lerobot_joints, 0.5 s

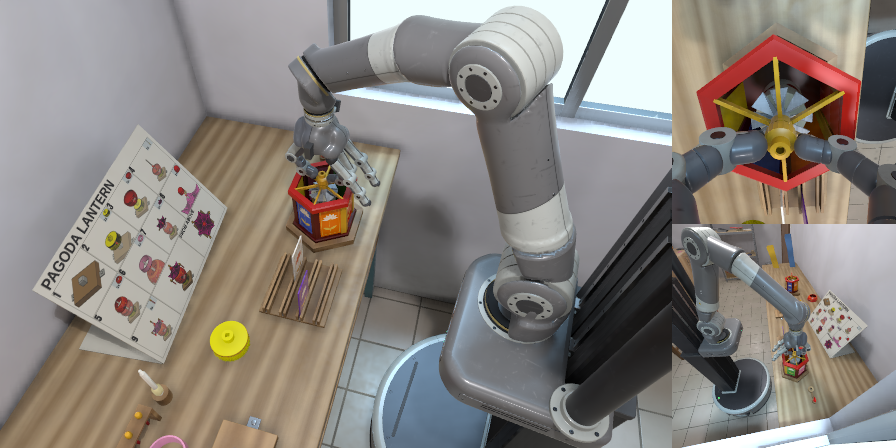R joints 1 16 -22 109 -10 65 137, 520 -161 160, 0 0 -100, -100 0 0, 21, tips 0 -26 158, 30 112 166, 0 18 160, -30 112 167. Torso joints 680. Base. Camera 190 511 970, 25 -55 -79, -92 -38 -2
{"j1.pos": 0.5, "j2.pos": 16.5, "j3.pos": -21.7, "j4.pos": 109.2, "j5.pos": -10.5, "j6.pos": 65.3, "j7.pos": 136.9, "grip.pos": 14, "thumb_x.pos": 0.0, "thumb_y.pos": -25.6, "thumb_z.pos": 157.6, "index_x.pos": 30.3, "index_y.pos": 111.8, "index_z.pos": 166.4, "middle_x.pos": 0.0, "middle_y.pos": 18.3, "middle_z.pos": 160.1, "ring_x.pos": -30.3, "ring_y.pos": 112.3, "ring_z.pos": 166.9, "t1.pos": 680.1, "forward.pos": 0.0, "left.pos": 0.0, "turn_left.pos": 0.0}

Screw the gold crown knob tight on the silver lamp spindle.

{"j1.pos": 6.4, "j2.pos": 16.1, "j3.pos": -15.0, "j4.pos": 109.0, "j5.pos": -12.6, "j6.pos": 65.0, "j7.pos": 95.1, "grip.pos": 20, "thumb_x.pos": 0.0, "thumb_y.pos": -29.7, "thumb_z.pos": 157.6, "index_x.pos": 30.3, "index_y.pos": 111.5, "index_z.pos": 166.6, "middle_x.pos": 0.0, "middle_y.pos": 23.3, "middle_z.pos": 160.2, "ring_x.pos": -30.3, "ring_y.pos": 111.3, "ring_z.pos": 166.9, "t1.pos": 680.1, "forward.pos": 0.0, "left.pos": 0.0, "turn_left.pos": 0.0}
